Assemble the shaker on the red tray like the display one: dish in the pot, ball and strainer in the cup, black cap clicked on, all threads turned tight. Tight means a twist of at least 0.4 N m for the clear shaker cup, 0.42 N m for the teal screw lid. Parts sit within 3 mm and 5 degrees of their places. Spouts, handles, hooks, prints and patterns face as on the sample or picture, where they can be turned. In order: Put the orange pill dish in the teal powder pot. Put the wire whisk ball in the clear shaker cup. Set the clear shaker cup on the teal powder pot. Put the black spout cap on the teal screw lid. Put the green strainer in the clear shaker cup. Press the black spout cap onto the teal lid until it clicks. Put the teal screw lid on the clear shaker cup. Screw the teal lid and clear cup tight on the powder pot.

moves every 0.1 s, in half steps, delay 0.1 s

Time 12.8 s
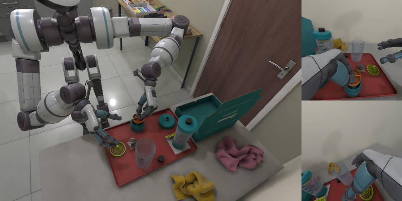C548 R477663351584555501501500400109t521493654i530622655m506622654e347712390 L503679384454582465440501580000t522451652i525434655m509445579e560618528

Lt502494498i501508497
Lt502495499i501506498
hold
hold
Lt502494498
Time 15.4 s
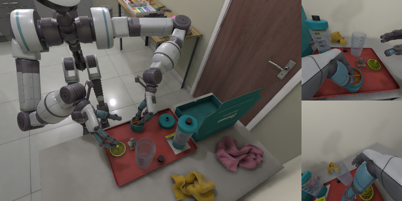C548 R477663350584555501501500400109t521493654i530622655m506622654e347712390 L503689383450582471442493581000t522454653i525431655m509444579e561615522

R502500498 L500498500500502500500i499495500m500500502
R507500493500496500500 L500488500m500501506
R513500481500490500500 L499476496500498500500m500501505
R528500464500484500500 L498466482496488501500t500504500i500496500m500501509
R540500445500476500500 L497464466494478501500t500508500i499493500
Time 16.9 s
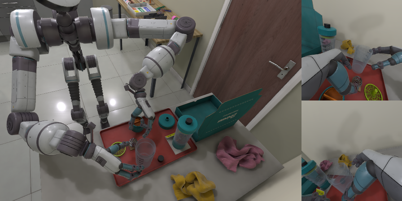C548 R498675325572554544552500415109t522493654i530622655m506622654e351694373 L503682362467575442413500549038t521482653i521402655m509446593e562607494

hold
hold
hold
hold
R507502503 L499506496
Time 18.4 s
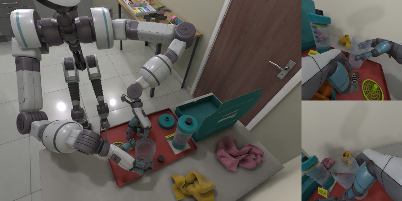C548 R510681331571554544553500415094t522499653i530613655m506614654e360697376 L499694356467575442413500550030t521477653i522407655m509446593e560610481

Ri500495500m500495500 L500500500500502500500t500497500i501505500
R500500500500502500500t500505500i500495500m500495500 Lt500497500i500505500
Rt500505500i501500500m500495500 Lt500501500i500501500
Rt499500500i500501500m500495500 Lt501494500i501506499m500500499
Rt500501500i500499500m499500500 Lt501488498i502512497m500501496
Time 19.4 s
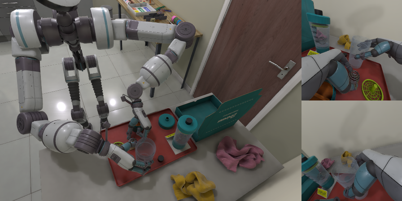C548 R510681331572554544552500414080t521507653i530608655m506607654e360697376 L499694356467575443414500550023t521474653i523414655m509446587e560609481

R503466495488504502500 L505460507498500500500m500500496
R508462490476506503500 L509444516496498503500
R512468487468510504500e505480485 L520428531493492504500i502516496m500500496
R510484488465512507500 L534422538489488506500
R507490493463512507500 L541416531485486507500
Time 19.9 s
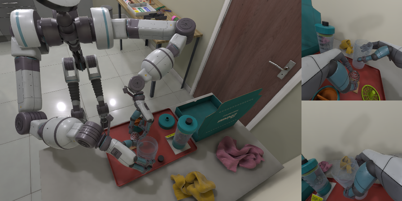C548 R511674328572562530547486413080t521506653i530608655m506606655e361694374 L502681360468572439412501547023t521474653i522414655m509446581e561607489

R502488498460510506500 L542412516485486507500m500498499
R498488502460510506500 L540410498485486507500
R495488503462512505500 L540414484485488507500
R493488507463512507500 L534426475487488505500
R492488510463512507500 L528442474491490504500
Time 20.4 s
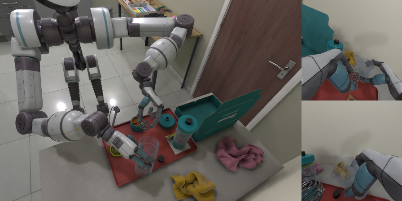C548 R511671327570571499540460418080t521506653i530607655m506606655e361695375 L513658360471561426407500537024t521474653i522414655m509445579e562607505

R490486512462512505500 L518460478493492504500
R487486515462512505500e494516513 L511476486
R485486517463512507500 L505488493
R485486517463510507500
R487490517469510506500 L500500500
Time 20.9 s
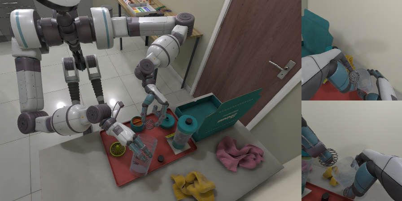C548 R508667329564570468536436432080t522506653i530607655m506606655e361699378 L517651356474558423405500532024t521474653i522414655m509444579e562604504

R489492514474508503500
R493496507486504501500
R498498502494502501500
hold
hold
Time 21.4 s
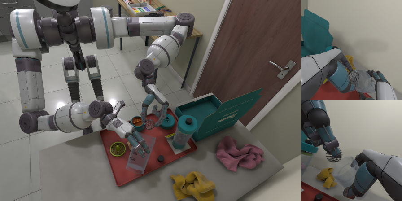C548 R506666331561565455534427441080t522506653i530607655m506606655e360702381 L517651356474558423405500532024t521474653i522414655m509444579e562604504

hold
hold
L499506494
L497512484e500502480
L495520473e499502464
L491526465
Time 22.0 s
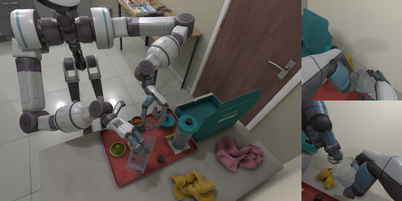C548 R506666331561565455534427441080t522506653i530607655m506606655e360702381 L516652354474558423405500532024t521474653i522414655m509444579e562604503

L491522467
L493516477t501487498i502512498
Lt500496499i500504499
Lt500501500i500499500
hold
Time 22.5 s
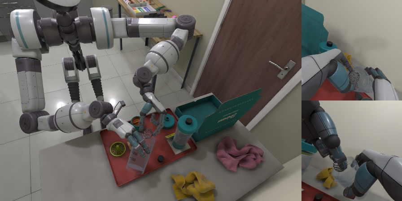C548 R506666330561565455534427441080t522506653i530607655m506606655e360702381 L515656348474558423405500532025t521475653i522413655m509444579e561604494

L500500500498502500500t500501500
Li500499500
L500500500500502500500t500503500i499497500
Lt500506500i499492500m500501504
Li499492500m500501508
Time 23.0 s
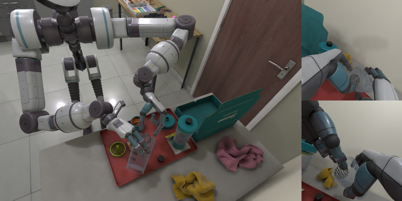C548 R506666331561565455534427441080t522506653i530607655m506606655e360702381 L515656349473557423406500533030t521477653i522410655m509445579e561604495

Lt501503500m500502509
Lt500501500m499500508
Lm499500506
L505494505
L513486514t500499500
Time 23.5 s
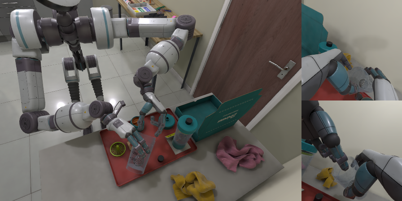C548 R506666331561565455534427441080t522506653i530607655m506606655e360702381 L515656349473557423406500534037t521482653i521403655m508446592e561604495

L524472528
R498498502 L534458540t500498500i500502500
R498494511506498499500 L545440550502498500500t500495500i500505500
R496490523512498498500 L547430550506496499500i500506500
R494482540521496494500e502500500 L537430521514492499500t500495500i501506500
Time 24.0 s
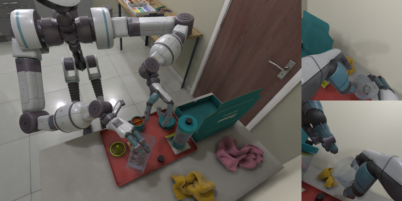C548 R506665332562566457534429439080t522506653i530607655m506606655e360702381 L523646358473558423405500532032t521478653i521406655m508446592e562606508

R490478553531496492500 L527438482522488498500t500496500
R487476558537494491500 L521462439528484497500t500499500i500503500
R488478562539494492500e512506508 L520490417532480496500t501494499i501508499m500500498
R488480564539492492500e498488488 L517524421534478497500t500499500i500501500m500499501e476428368
R490480565539492490500e492482481 L513550440534478497500t500499500
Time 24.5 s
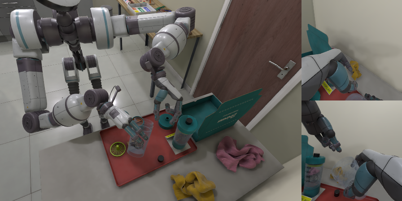C548 R503660347568571480533446422080t522506653i530607655m506606655e362703383 L530637349483573434402496520022t521472653i523414655m508446591e559593498

R490484565539494490500e485476474 L508570458534478495500
R490484565539494492500e488480480 L504580469534478495500
R488486564537492493500e483478477 L501590475534478495500
R488492564539492490500e485488485 L502598479534480495500
R488500564539492490500e478486484 L501602484532480496500
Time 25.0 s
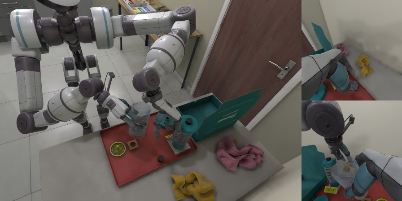C548 R501656365574567507534472410080t522506653i530607655m506606655e359699378 L533657341496590456400495500024t521473653i522411655m508445593e552584470

R490506563539492492500e481500496 L500600488532480498500
R491522557535494493500e483520516 L498590492528482499500
R493536548531494492500 L499578494524484497500
R496538529519496494500 L499556496518490497500
R498530513 L500534498512494498500
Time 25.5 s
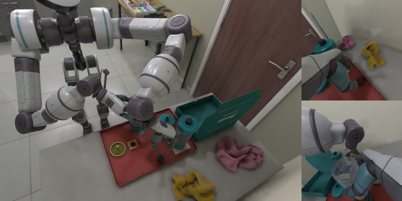C548 R499661380578555530537498407080t522506653i530607655m506606655e355702380 L533680339502598479401499483024t521473653i522411655m508445593e544587447

R498516502 L500514500
hold
hold
hold
R500500500
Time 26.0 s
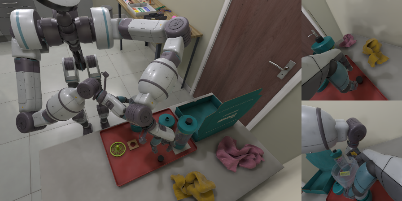C548 R499664381578554531538499407080t522506653i530607655m506606655e353705383 L533683339503598483402500482024t521473653i522411655m508445593e542589443

hold
hold
R502504500502500502500i499488500m501494499
R504510499
R502514500500500502500
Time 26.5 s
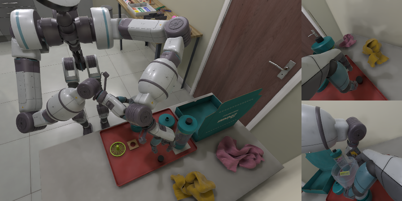C548 R499664381578555532538500407080t522506653i530607655m506606655e353705383 L533683339503598483402500482024t521473653i522411655m508445593e542589443

R500516500
R500514500
R500512500
hold
hold
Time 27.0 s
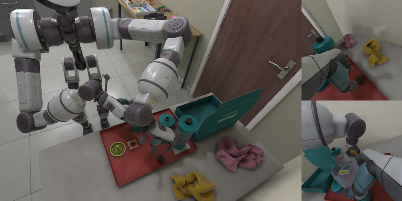C548 R499668381577555531538500407080t522506653i530607655m506606655e353707384 L533683339503598483402500482024t521473653i522411655m508445593e542589443

hold
Rt500513500i499491500m500496499 L500508498
Rt500505500i500497500m500498500 L501516496
R500502500500502500500t500499500i500501500m500501500 L503532493
L504546491
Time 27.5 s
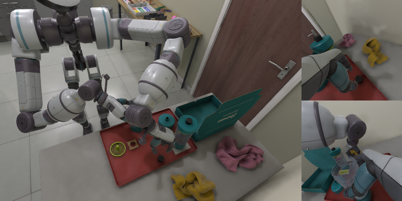C548 R499668381577555531538500407081t522506653i530608655m506606654e352707384 L533684339503598483402500482024t521473653i522411655m508445593e542589442

Ri500501500m500501500 L502552491
R502500498500502500500t500499500i500501500m500501500 L502548491t500499500i500503500
Rt500497500i500503500m500503500 L501536494t500495500i500506500
R498500500t500493500i500507500m500508500 L502524498
R489500498t500489500i500510500m500511500 L502510500t500496500i501506500
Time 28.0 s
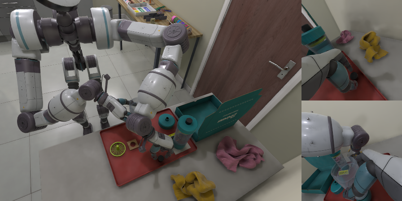C548 R499668381578555530536500407088t522502653i530611655m506609655e353707385 L534696337503599483402500482020t521470653i522415655m508445593e541594438

R476500491t500493500i500508500m500510500e474496493 L500504500t500496500i501506500
R451500481t500498500e449494490 Lt500496500i501506500
R429500473t500502500e427494492 L498498500500502500500t500499500i500501500
R418500469e416494496 L500498500t500495499i500506498m500500499
R421500471e416492496 L500500500t501489497i502512496m500501496
